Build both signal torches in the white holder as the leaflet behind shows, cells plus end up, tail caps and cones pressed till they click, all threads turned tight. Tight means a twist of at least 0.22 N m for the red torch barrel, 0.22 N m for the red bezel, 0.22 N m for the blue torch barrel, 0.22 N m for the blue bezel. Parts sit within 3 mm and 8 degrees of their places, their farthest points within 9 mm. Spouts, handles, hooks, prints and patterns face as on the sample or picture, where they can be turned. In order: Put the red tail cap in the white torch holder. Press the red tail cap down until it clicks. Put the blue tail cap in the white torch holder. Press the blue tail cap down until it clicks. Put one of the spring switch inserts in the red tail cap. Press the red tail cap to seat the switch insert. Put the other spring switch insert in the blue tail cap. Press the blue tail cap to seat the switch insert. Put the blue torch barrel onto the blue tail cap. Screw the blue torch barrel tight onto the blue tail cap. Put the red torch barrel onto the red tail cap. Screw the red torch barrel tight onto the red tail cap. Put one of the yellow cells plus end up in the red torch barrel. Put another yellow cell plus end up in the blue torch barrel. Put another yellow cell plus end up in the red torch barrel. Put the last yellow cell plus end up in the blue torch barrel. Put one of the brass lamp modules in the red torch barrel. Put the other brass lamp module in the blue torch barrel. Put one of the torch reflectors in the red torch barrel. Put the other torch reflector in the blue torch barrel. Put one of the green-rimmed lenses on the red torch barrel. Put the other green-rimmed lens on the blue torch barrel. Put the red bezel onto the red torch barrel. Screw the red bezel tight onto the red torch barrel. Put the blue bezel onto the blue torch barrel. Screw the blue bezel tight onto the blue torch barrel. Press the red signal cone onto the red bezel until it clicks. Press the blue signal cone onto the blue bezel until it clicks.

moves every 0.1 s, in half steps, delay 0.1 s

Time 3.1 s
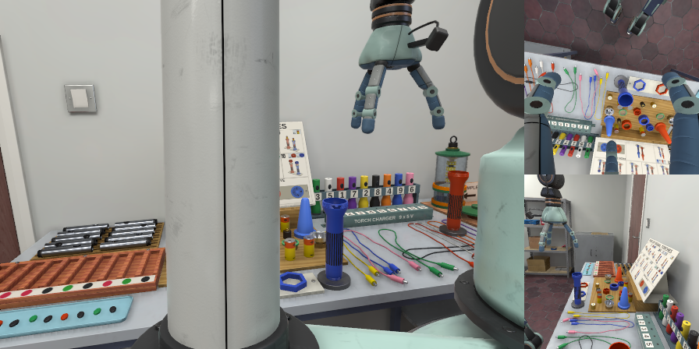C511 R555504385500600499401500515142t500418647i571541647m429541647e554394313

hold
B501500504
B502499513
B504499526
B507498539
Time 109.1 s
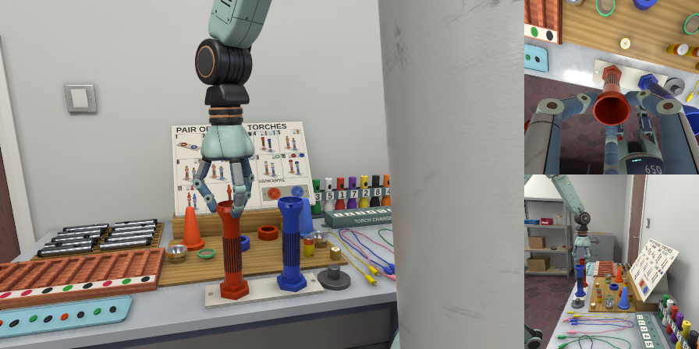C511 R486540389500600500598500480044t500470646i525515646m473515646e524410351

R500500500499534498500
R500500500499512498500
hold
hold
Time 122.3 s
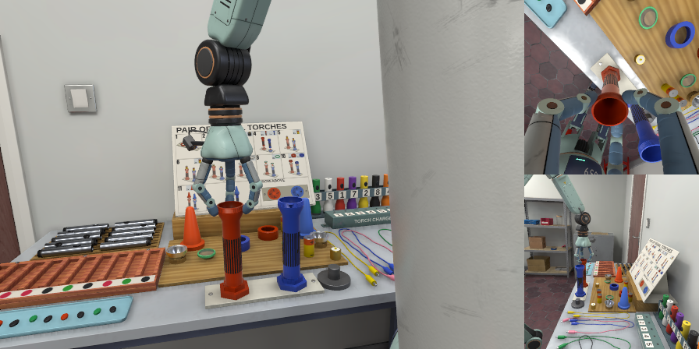C511 R486541390500600500586500551043t500470647i525511645m478522646e524410351

Rt500498500i503499500m499502500
Rt500496500i504500500m496502500
Rt500494499i506505500m492501500
Rt500494500i505507501m492497501
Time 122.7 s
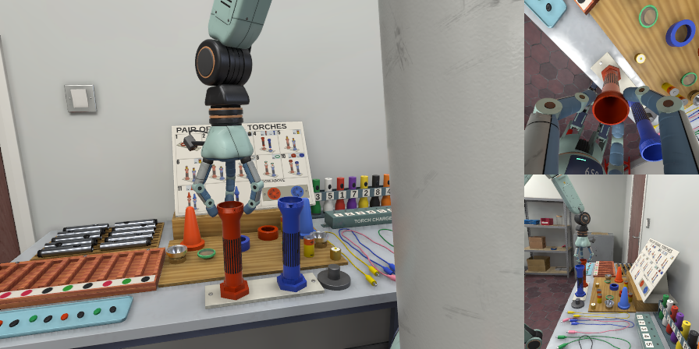C511 R486541389500600500586500550050t500466647i530510646m477525646e524410351

Rt500497500i503509501m493495501
Ri501505501
Rt500501500i499503500m497497500
hold
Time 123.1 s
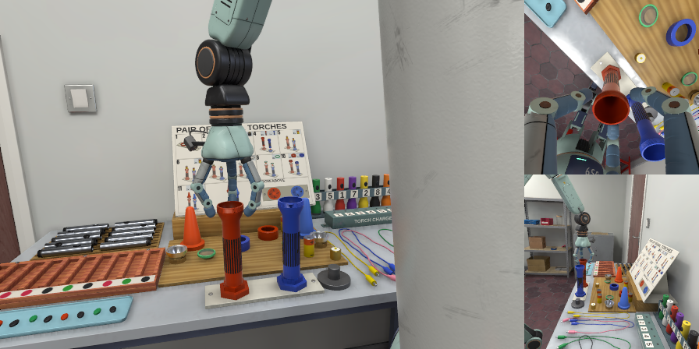C511 R486541389500600500586500550059t500462647i533518647m469520647e524410351

Rm499499500
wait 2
R500480500
R500458500
R500444506
R505444517
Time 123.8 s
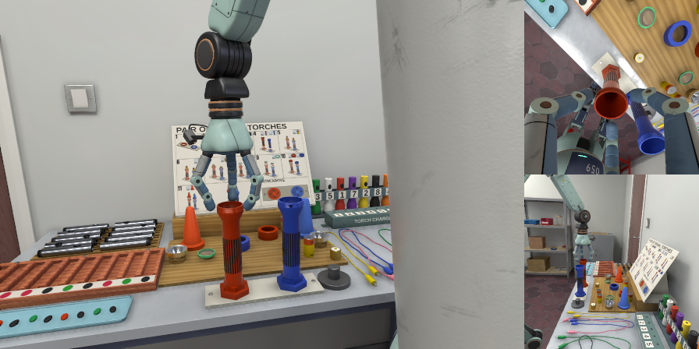C511 R486536389500600500586500550058t500463647i532519646m468519647e526408349

R514468544
R522500566
R536532579
R546552577
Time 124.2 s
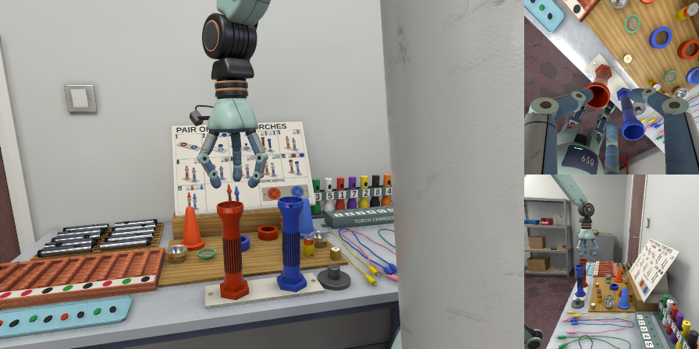C511 R489530398500600500586500550058t500463647i532519646m468519647e529407350

R555564570
R558570561
R562576553
R562576543
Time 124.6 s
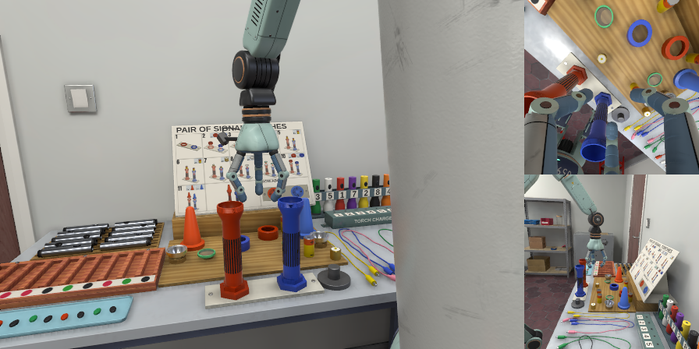C511 R501543414500600499586500550058t500463647i532519646m468519647e528416363

R561580535
R555576526
R540564516
R521544507
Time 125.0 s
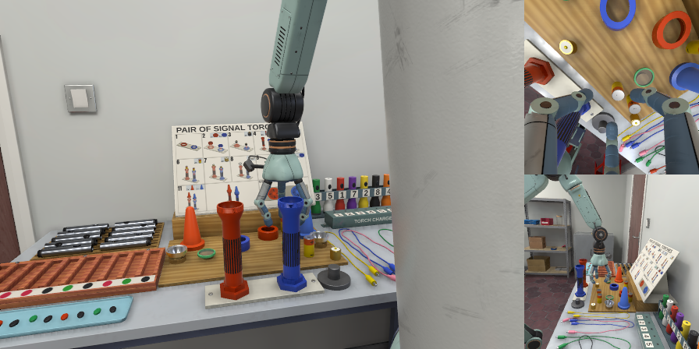C511 R514560422500600499586501550058t500463647i532519646m468519647e531426375

R507522502
R502506499
hold
hold
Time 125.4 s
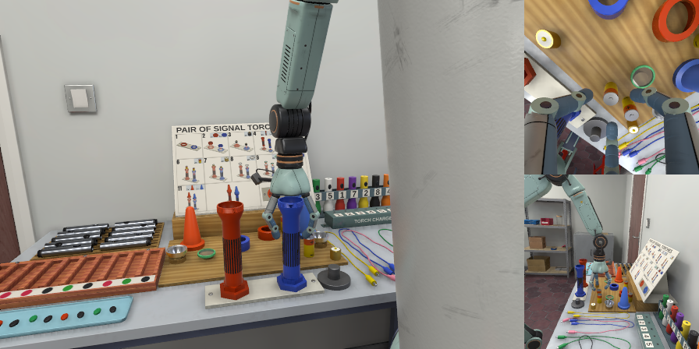C511 R516566423500600499586500550058t500463647i532519646m468519647e531430379

R498514501
R498528499
R498530499
R498522501500502500500
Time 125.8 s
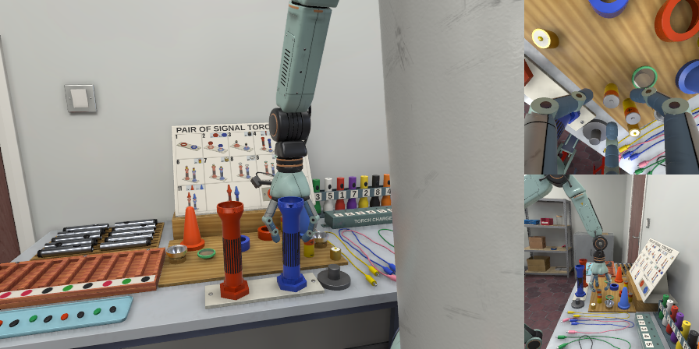C511 R516569422500600500586500550058t500463647i532519646m468519647e530432380

R500512500
hold
hold
hold
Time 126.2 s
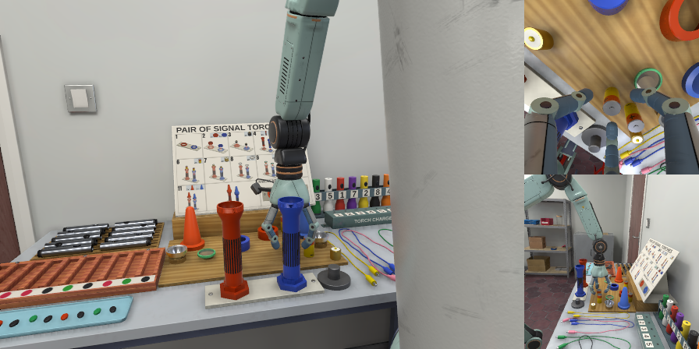C511 R516572422500600500587500550058t500463647i532519646m468519647e530434382

Rt500505500i496498500m504497500
hold
Rt500505500i496498500m504497500
Rt500505500i496498500m504497500
Rt500505500i496498500m504498500
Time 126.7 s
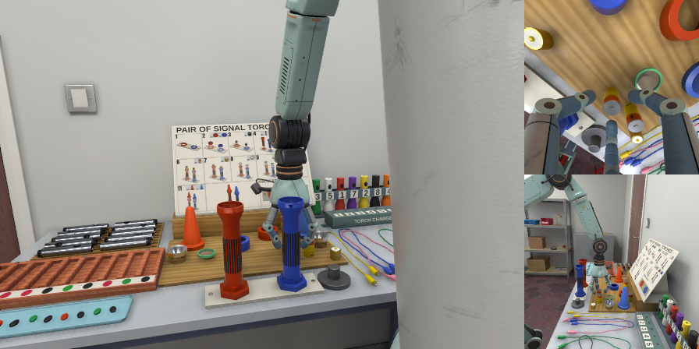C511 R516572422500600500587500550050t500467647i529517646m471517647e530434382

Rt500505500i496498500m504498500
Rt500505500i496498500m504498500
Rt500505500i496497500m504498500
Rt500505500i496497500m504498500
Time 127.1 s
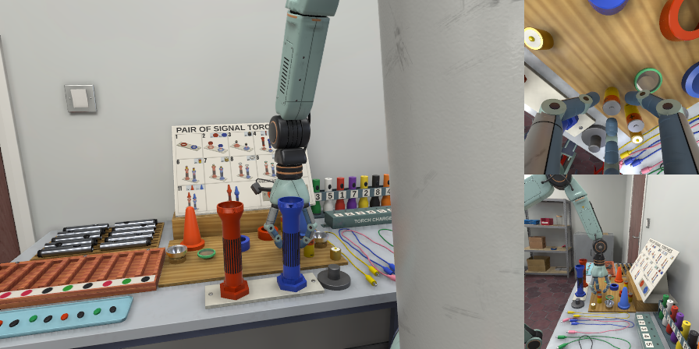C511 R516572422500600500587500550040t500473647i525515646m476514647e530434382

Rt500505500i496497500m504497500
Rt500505500i496498500m504497500
Rt500505500i496498500m504497500
Rt500505500i496498500m504498500
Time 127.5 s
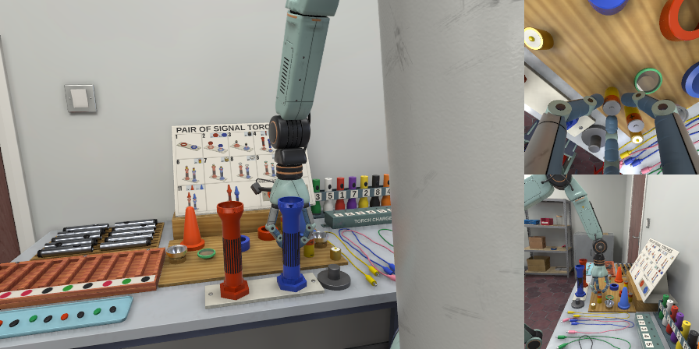C511 R516572422500600500587500550029t500479647i520511646m480511647e530434382

Rt500505500i496498500m504498500
Rt500500499i500499500m505498500
Rt500504498i494496497m506497497
Rt500509495i488493493m512493493
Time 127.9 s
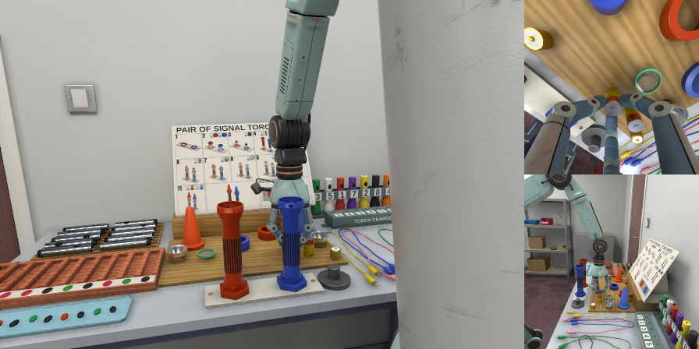C511 R516572422500600500587500550023t500483647i518511647m483510647e530434381

Rt500514493i482491490m516491490
R498492501t500513494i483491491m515491491
R498478501i484491492
R493456498
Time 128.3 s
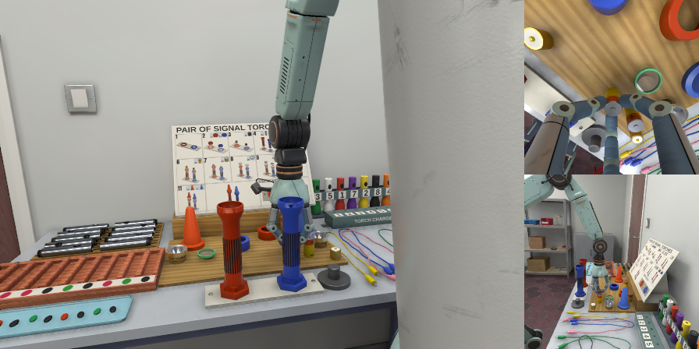C511 R516571422500600500587500550020t500484646i517510646m484509646e530434381

R484432494
R470418488
R457414481
R449414474
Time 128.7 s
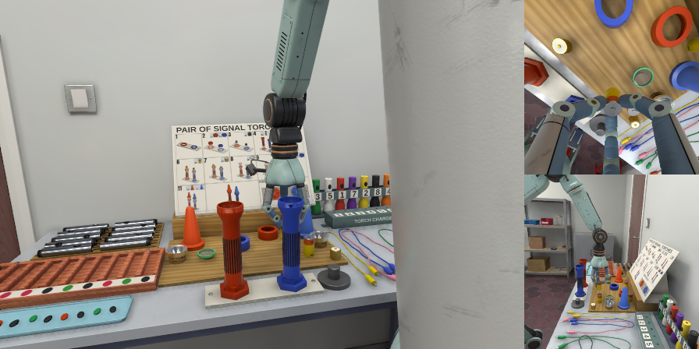C511 R512558421500600500587500550020t500484646i517510646m484509646e530425374

R447418467
R445420459
R447428450
R449432442
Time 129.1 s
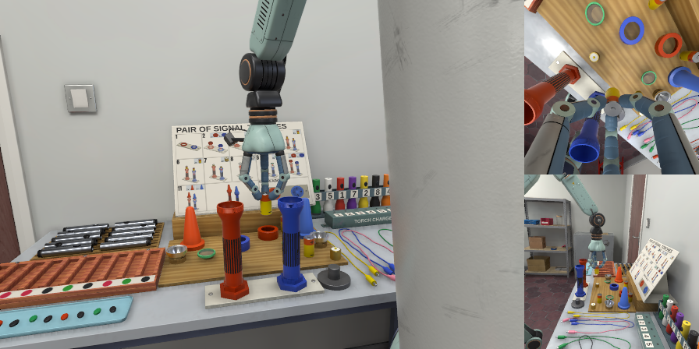C511 R501539414500600500587500550020t500484646i517510646m484509646e529414361

R451434435
R455446427
R464462423
R476482434
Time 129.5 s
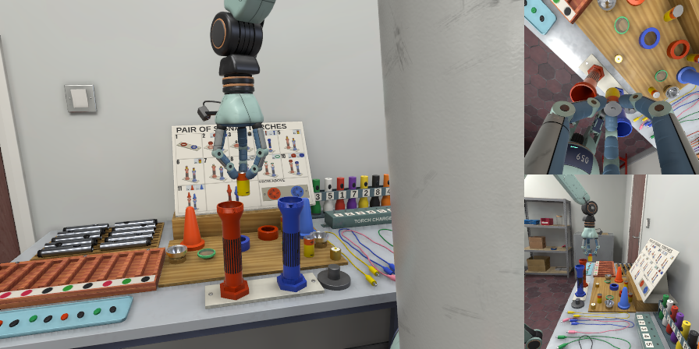C511 R490526400500600500587499550020t500484646i517510646m484509646e530406349

R486504458
R494514479
hold
hold
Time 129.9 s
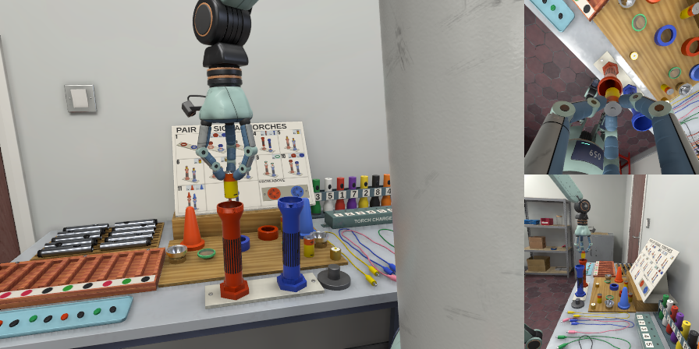C511 R487525390500600500587500550020t500484646i517510646m484509646e531403344

hold
R499510498
R498520499498500501500
R498524499i485490492m515492492
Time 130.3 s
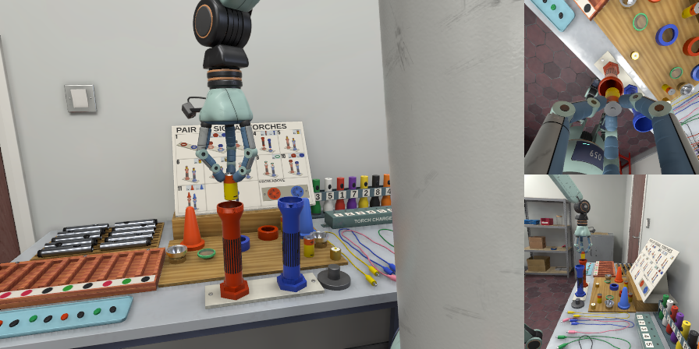C511 R487526389500600500587500550020t500484646i517510646m484509646e530404344

R498524499
R498526499
R500528500
R500524500
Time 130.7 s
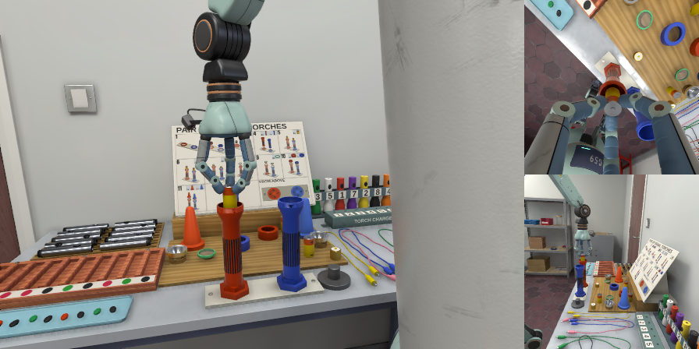C511 R486532389500600499587500550020t500484646i517509646m484509646e527406347

R500520500
R500512500
hold
hold
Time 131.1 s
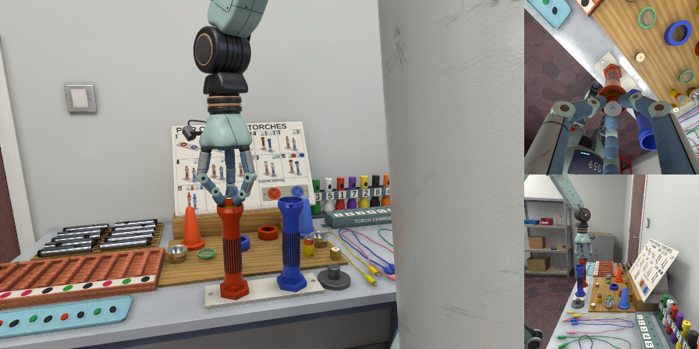C511 R486536389500600499587500550020t500484646i517509646m484509646e526408349

Rt500509496i488492494m511494494
Rt500503499i496497498m504498498
Rt500499500i501501500m499501500
Rt500497500i503502500m497502500
Rt500495500i504502500m496502500
Rt500492500i505503500m495503500
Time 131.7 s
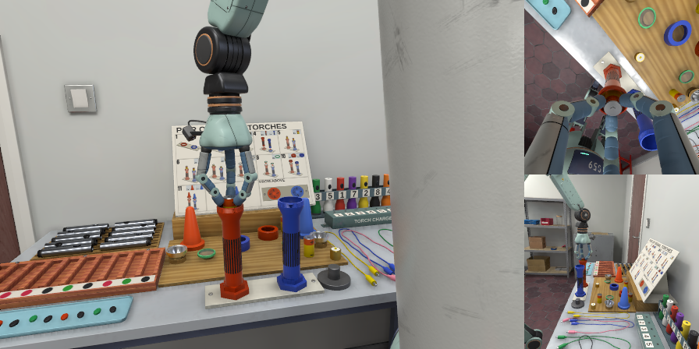C511 R486536389500600499587500550024t500482646i519511646m483510646e526408349

Rt500494500i503502500
hold
hold
hold
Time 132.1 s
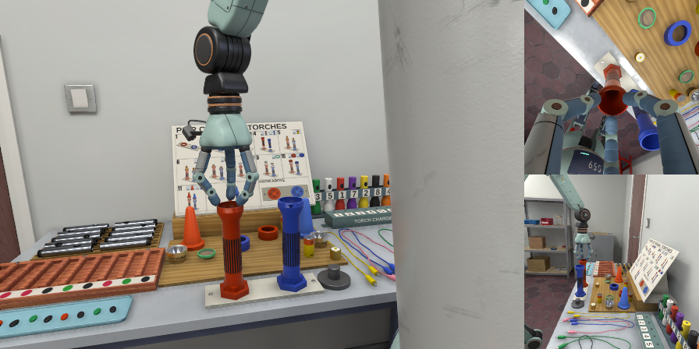C511 R486536389500600499587500550035t500475646i523513646m478512646e526408349

hold
hold
R503486503
R506476515
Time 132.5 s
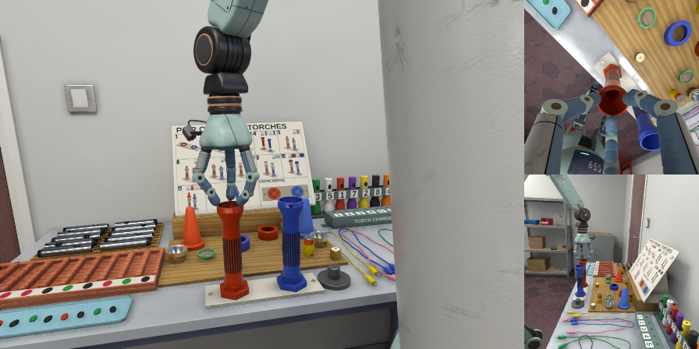C511 R486536389500600499587500550036t500475646i523513646m478513646e526408349

R519482538
R533496561
R547514574
R557528578
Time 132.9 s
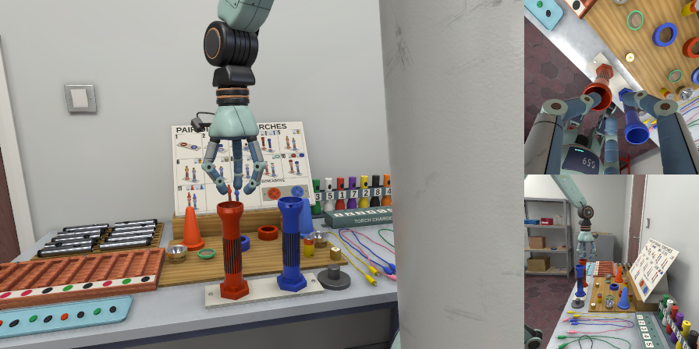C511 R490532397500600499587501550036t500475646i523513646m478513646e528408351

R564538574502500499500
R566542567
R571548561
R573552553
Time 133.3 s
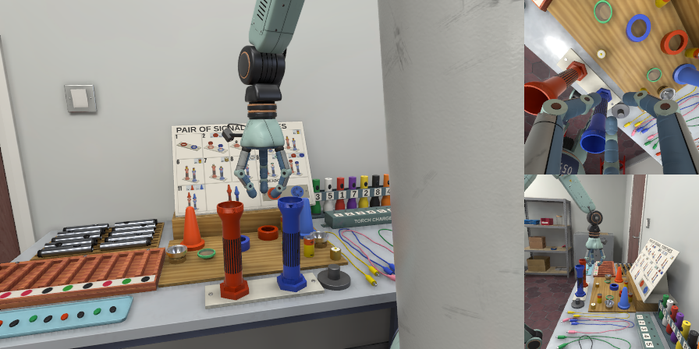C511 R504540413500600499587501550036t500475646i523513646m478513646e531413362

R573558546
R573564538
R566568530
R554566523
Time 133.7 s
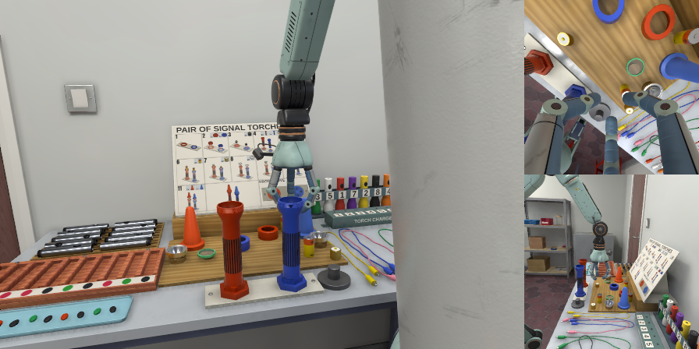C511 R520553423500600499587501550036t500475646i523513646m478513646e535422373

R535556513
R516540504
R506522500
hold
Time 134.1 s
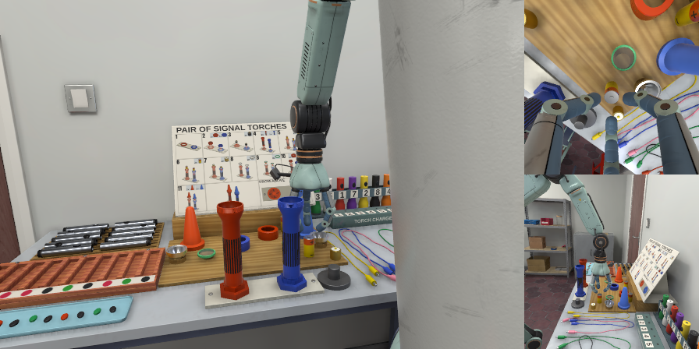C511 R528565426500600499587501550036t500475646i523513646m478513646e537429381

hold
hold
R496508499
R496516499501500498500
